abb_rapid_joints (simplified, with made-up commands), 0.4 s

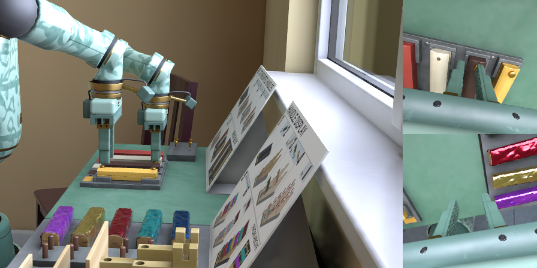R joints 104 79 -116 134 101 -88 96, 338 -328 127, 0 0 -100, -23 -97 0, 39. L joints 74 -3 -85 68 97 -104 89, 480 -66 60, 1 -1 -100, -24 -97 1, 19. Torso joints 294. Camera 235 -1672 460, 21 95 -21, 98 -21 4
T_ROB_R: MoveAbsJ [103.8,78.7,-116.4,133.7,100.8,-87.7,96.1], v10, fine, tool0;
T_ROB_R: g_MoveTo 38.9;
T_ROB_L: MoveAbsJ [73.8,-2.7,-84.6,68.1,96.5,-103.7,89.3], v10, fine, tool0;
T_ROB_L: g_MoveTo 19.0;
Set_torso [294.4];

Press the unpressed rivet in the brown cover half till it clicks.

T_ROB_R: MoveAbsJ [103.9,78.5,-116.3,133.3,101.1,-87.7,95.8], v10, fine, tool0;
T_ROB_L: MoveAbsJ [72.4,-3.5,-84.9,65.4,94.7,-102.1,87.2], v30, fine, tool0;
Set_torso [293.4];
